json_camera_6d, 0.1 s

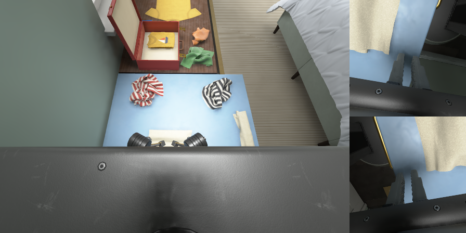R 82 194 762, 0 40 92, 0 -92 40, 14. L -139 194 761, 0 41 91, -1 91 -41, 14. Base. Head 0 66. Camera 1618, 0 -41 -91
{"right": {"position": [0.082, 0.194, 0.762], "rotation": [-1.000, -0.002, 0.000, 0.002, -0.917, 0.399], "gripper": 0.014}, "left": {"position": [-0.139, 0.194, 0.761], "rotation": [1.000, 0.005, -0.006, -0.007, 0.914, -0.405], "gripper": 0.014}, "base": [0.000, 0.000, 0.000], "head": [-0.002, 1.153]}

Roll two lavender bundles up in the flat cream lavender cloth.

{"right": {"position": [0.083, 0.185, 0.743], "rotation": [-1.000, -0.002, 0.000, 0.002, -0.916, 0.401], "gripper": 0.014}, "left": {"position": [-0.139, 0.184, 0.741], "rotation": [1.000, 0.005, -0.005, -0.007, 0.913, -0.407], "gripper": 0.014}, "base": [0.000, 0.000, 0.000], "head": [-0.002, 1.153]}
